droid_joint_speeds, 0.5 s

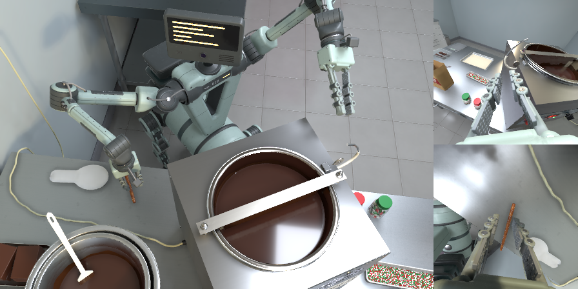R joints 52 123 -32 118 -60 101 -156, 275 -482 1004, 0 1 -100, -27 -96 -1, 32. L joints 151 27 -107 74 116 -53 47, 628 17 1401, 80 -47 -38, -34 -87 37, 19. Torso joints 290. Camera 891 -621 2200, -40 33 -85, 62 79 1

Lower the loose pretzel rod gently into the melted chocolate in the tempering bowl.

[0.05, 0.04, -0.16, -0.02, -0.04, -0.06, -0.09, 0.73, 0.03, 0.03, 0.01, 0.02, 0.00, -0.03, 0.01, 0.84, -0.001]
